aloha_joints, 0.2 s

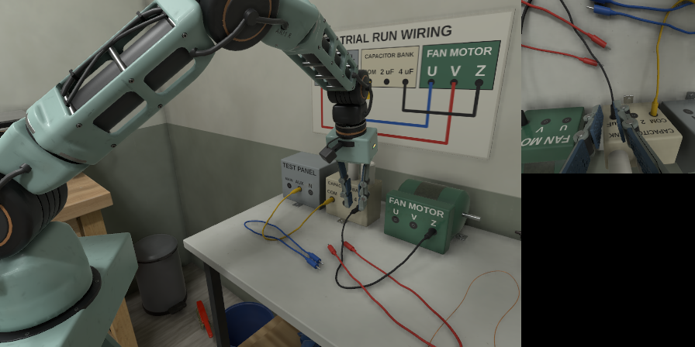R joints -3 51 42 81 -35 49 0, 576 328 92, 13 17 -98, -78 62 0, 22. Torso joints 374. Base. Camera 330 -382 447, 3 94 -35, 100 -6 -8
[-0.060, 0.887, 0.727, 1.412, -0.618, 0.861, -0.005, 0.16, 0.374, 0.000, 0.000, 0.000]

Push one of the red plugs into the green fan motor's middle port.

[0.062, 0.916, 0.842, 1.435, -0.646, 0.918, -0.301, 0.16, 0.372, 0.000, 0.000, 0.000]
